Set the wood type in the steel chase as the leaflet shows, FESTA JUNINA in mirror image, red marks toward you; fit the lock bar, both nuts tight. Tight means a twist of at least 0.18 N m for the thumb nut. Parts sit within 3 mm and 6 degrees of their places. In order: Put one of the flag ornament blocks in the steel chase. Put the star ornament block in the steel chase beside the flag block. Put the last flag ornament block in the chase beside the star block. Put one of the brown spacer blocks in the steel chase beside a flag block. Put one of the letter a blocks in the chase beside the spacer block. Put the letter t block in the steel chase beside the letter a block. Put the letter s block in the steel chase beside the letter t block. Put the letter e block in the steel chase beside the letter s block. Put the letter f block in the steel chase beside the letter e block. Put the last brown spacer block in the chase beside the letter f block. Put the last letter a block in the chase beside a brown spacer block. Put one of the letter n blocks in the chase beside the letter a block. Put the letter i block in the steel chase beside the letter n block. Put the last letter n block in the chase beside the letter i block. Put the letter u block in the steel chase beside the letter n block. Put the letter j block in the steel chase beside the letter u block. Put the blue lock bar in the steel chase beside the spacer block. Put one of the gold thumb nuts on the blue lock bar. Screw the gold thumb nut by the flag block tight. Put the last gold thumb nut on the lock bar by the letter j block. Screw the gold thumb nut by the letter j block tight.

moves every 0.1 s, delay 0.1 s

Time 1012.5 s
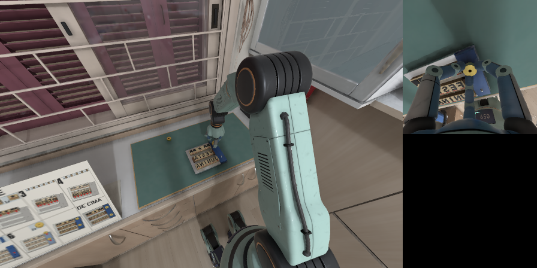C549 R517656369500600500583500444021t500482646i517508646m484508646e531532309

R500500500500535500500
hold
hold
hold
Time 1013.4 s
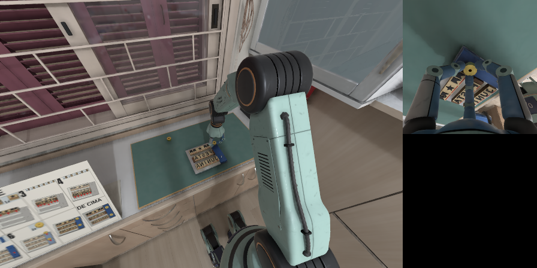C549 R517656369500600500557500418024t500481646i518510647m482509647e531532309

R500500500500441500500
R500500500500442500500t500498500i502501500m498502500
R500500500500440500500t500498501i501501501
R500500499500441500500i501502501
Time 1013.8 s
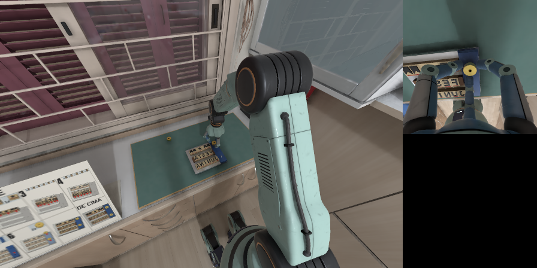C549 R517656369500600500600500491031t500476645i521511646m479511646e531532309

R500500500500442501500m499501500
R500500500500442501500
R501500500500440500500m499501500
R500500500500441500500
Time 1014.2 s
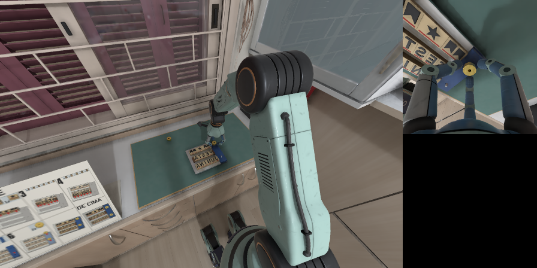C549 R517656369500600500569501572034t500475646i522513647m478512646e531532309

R500500500500442500500
R500500500500442500500
R500500500500441500500
R500500500500442500500
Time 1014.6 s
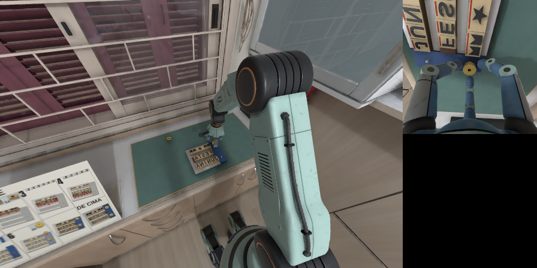C549 R517656369500600500487500599035t500475646i522513647m478513646e531532309

R500500500500441500500
R500500500500440500500
R500500500500441500500
R500500500500442500500
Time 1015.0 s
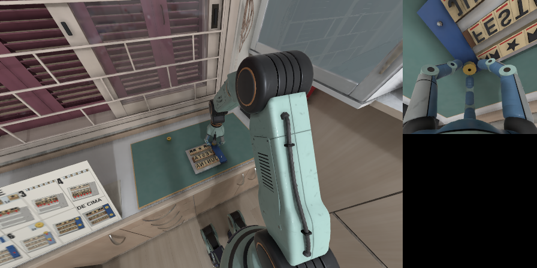C549 R517656369500600500414500552035t500475646i522513647m478513646e531532309

R500500500500442500500
R500500500500441500500
R500500500500441500500
R500500500501441500500
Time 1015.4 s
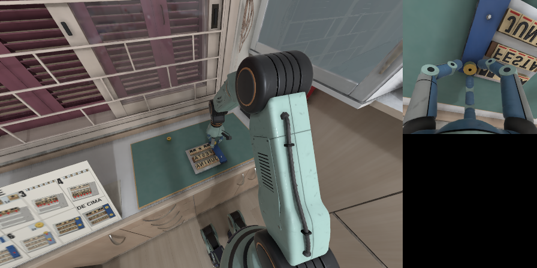C549 R517656369500600499406500467035t500475646i522513647m478513646e531532309

R500501500501440500500
R500502500500441500500
R500502500500446500500
R500501500500466500500
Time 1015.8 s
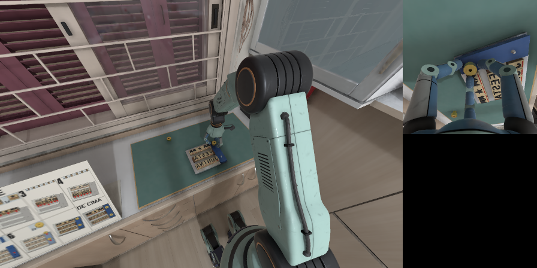C549 R517656369500600500467500405035t500475646i522513647m478513646e531532309

R500501500500487500500
hold
R500500500
Rt500506500i495497500m505498500
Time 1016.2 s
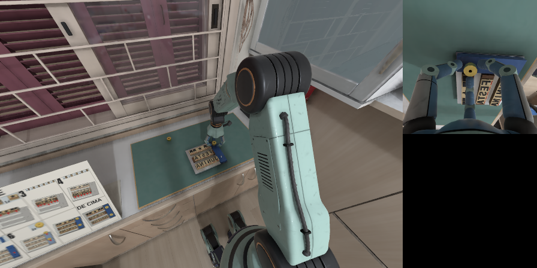C549 R517657369500600500498500400035t500475646i522513647m478513646e531532309

Rt500503500i498499499m501500500
Rt500504498i493496497m506497498
Rt500505500i495497500m504498500
Rt500504501i500500501
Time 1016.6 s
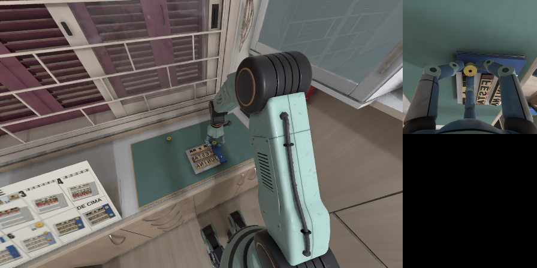C549 R517656369500600500497500400026t500479646i518511646m481511646e531532309

Ri502501501m502499501
Rt500500499i497498498m501499499
Rt500503497i492495496m505497497
R500501500500504500500i493496497
R500500500500525500500t500505498i493496498m505496498
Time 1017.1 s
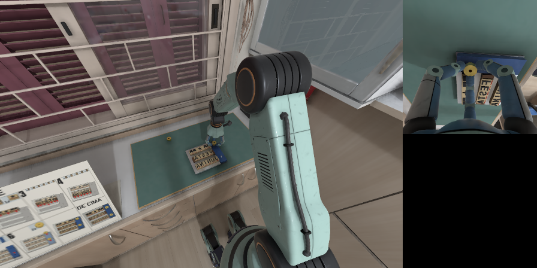C549 R517656369500600500497500400023t500481646i518510646m483510646e531532309

R500499500500547500500m505496497
R500499500500557500500t500505498i492497497m506495497
R500500500500558500500t500506497i491497496
R500500500500560500500t500507497i490496496m508494496
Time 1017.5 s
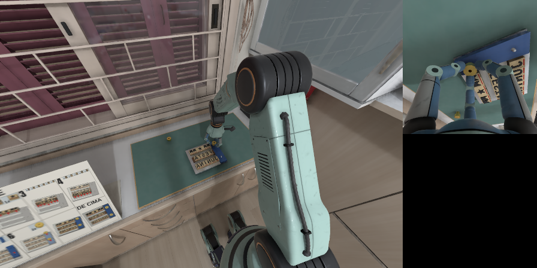C549 R517656369500600500452500412022t500482646i518509646m484510646e531532309

R500500500500560500500
R500500500500560500500i490496496
R500500500500558500500t500507497m508494496
R500499500500559500500
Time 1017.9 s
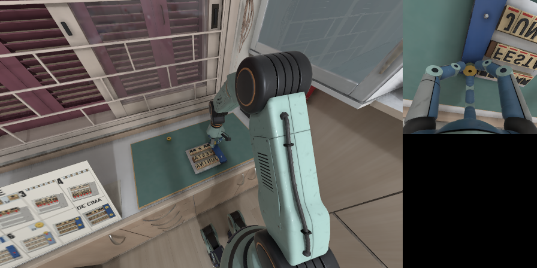C549 R517657369500600500400500494021t500482646i517509646m484509645e531532309

R500499500500558500500
R500500500500558500500
R500500500500559501500
R500500500500559501500
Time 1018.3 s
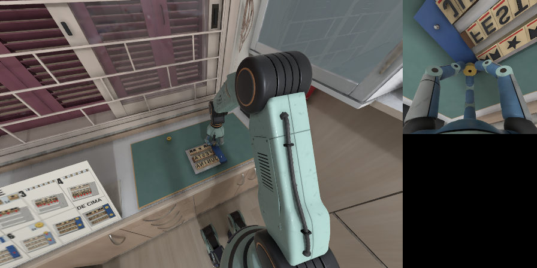C549 R517657369500600500433500574021t500482646i517509646m484509645e531532309

R500500501500558500500
R500499501500559500500
R500499500500559500500
R500500500500560500500
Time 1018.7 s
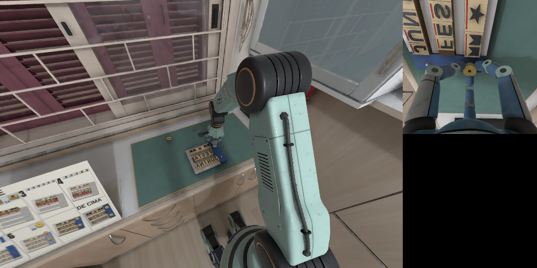C549 R517657369500600500515500599021t500482646i516509646m484509646e531532309

R500500500500559500500
R500500500500558500500
R500500500500559500500
R500499500500559500500
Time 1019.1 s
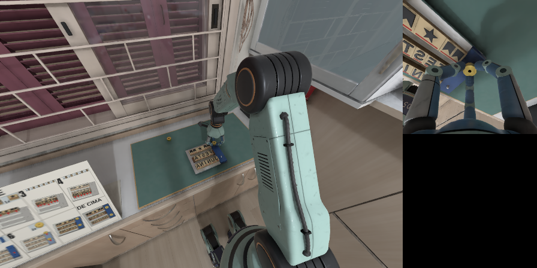C549 R517657369500600500587500549021t500482646i516509646m484509646e531532309

R500499500500560500500
R500500500500558500500i492495496m508493496
R500500500500559500500
R500500500500559500500
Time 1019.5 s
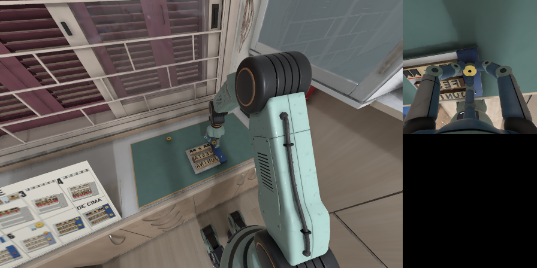C549 R517657369500600500593500464021t500482646i517509646m484509646e531532309

R500500500500554500500
R500500500500534500500
hold
R500499500500502500500t500506497i493497497m507494496
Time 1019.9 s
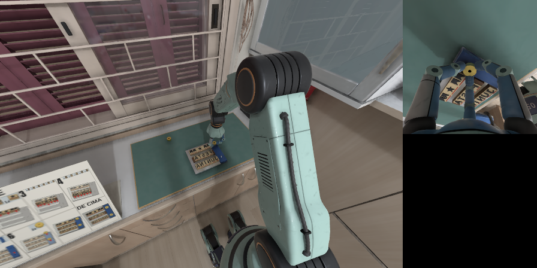C549 R517657369500600500545500410021t500482646i517509646m483509646e531532309

Rt500505498i496498498m505495497
Rt500504499i497498499m504496498
R500499501t500502499i499499499m501499499
R500498501500496500500t500499500i501500500m499501500
R500498501500475500500t500497500i502501500m498501500
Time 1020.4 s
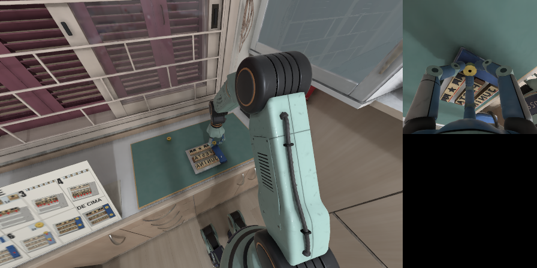C549 R517656369500600500544500410023t500481646i518510646m483509646e531532309

R500498500500453500500t500495500i504502500m497502500
R500499499500443500500i503502500
R500500499500441500500
R500501500500441500500t500498500i501501500m499501500
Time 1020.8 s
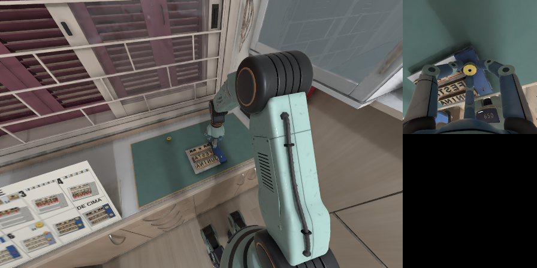C549 R517656369500600500591500459031t500477646i521511646m480511646e531532309

R500500500500441500500i501501500m499501500
R500500500500441500500i501501500m499501500
R500500500500442500500
R500500500500441500500
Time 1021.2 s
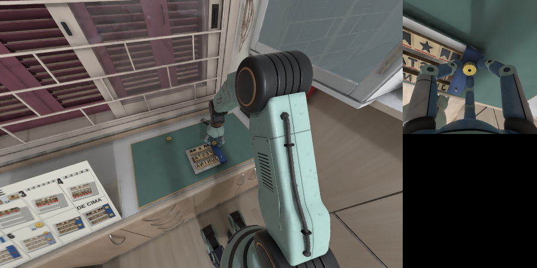C549 R517656369500600500589500545034t500475646i522512646m479512646e531532309

R500500500500441500500
R500500500500441500500
R500500500500441500500
R500500500500441500500
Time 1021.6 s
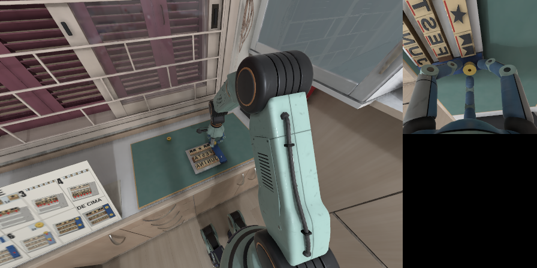C549 R517656369500600500522500598034t500475646i522512646m478512646e531532309

R500500501500440500500
R500500501500440500500
R500500500500441500500
R500500500500441500500
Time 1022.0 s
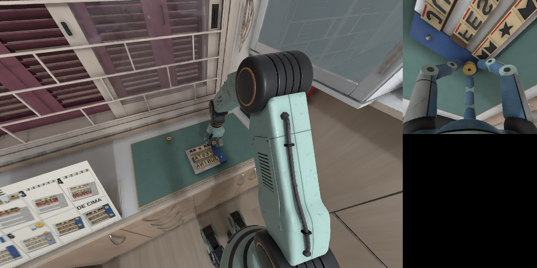C549 R517656369500600500437500578034t500475646i522513646m478512646e531532309

R500500500500440500500
R500500500500441500500
R500500500500442500500
R500500500500440500500
